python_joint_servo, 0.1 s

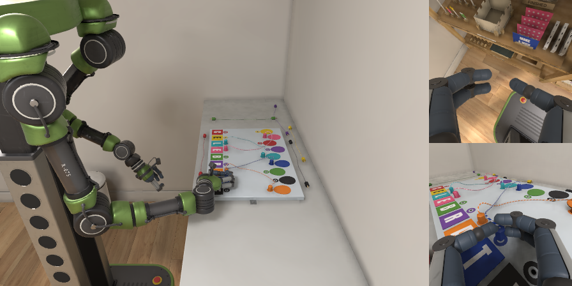R joints -23 0 86 81 -68 6, 512 141 908, 62 76 -20, 78 -63 3, 0, tips 0 -11 128, 12 0 129, -12 12 131. L joints -8 -57 122 20 -27 91, 213 254 783, 46 43 -78, 40 -88 -24, 25, tips 0 22 129, 12 -20 130, -12 -21 130. Torso joints 648. Base. Camera 504 -871 1629, -4 87 -50, 100 3 -3
right.servo_j([-0.403, 0.006, 1.500, 1.405, -1.184, 0.109])
right.gripper.move(0.000)
right.move_thumb(0.000, -0.011, 0.128)
right.move_index(0.012, 0.000, 0.129)
right.move_middle(-0.012, 0.012, 0.131)
left.servo_j([-0.144, -0.988, 2.128, 0.341, -0.463, 1.587])
left.gripper.move(0.025)
left.move_thumb(0.000, 0.022, 0.129)
left.move_index(0.012, -0.020, 0.130)
left.move_middle(-0.012, -0.021, 0.130)
torso.move(0.648)
base.move(0.000, 0.000, 0.000)

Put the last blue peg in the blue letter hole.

right.servo_j([-0.398, 0.001, 1.496, 1.407, -1.188, 0.100])
right.move_thumb(0.000, -0.009, 0.127)
right.move_index(0.012, -0.001, 0.129)
right.move_middle(-0.012, 0.008, 0.129)
left.servo_j([-0.139, -0.988, 2.129, 0.347, -0.466, 1.579])
left.move_thumb(0.000, 0.022, 0.130)
